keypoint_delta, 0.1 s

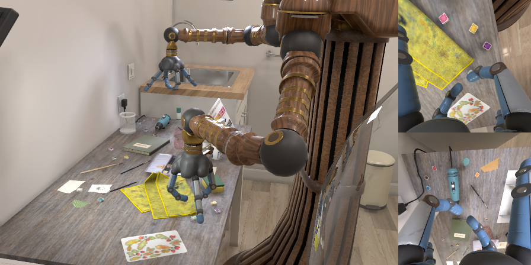R -131 534 2234, 0 100 0, 51 0 -86, 21, tips 0 -20 163, 144 0 160, 0 20 163, -146 0 157. L -8 684 1294, -1 100 6, 98 0 21, 21, tips 0 20 163, 146 0 157, 0 -20 163, -146 0 157. Base. Camera 749, 1 33 95, 100 -3 0

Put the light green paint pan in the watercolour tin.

R500500500500500500500500500t500500499i504500496m500500500r499500500 L505508475502500503495500494t500500500i500500500m500500500r500500500 B500500500
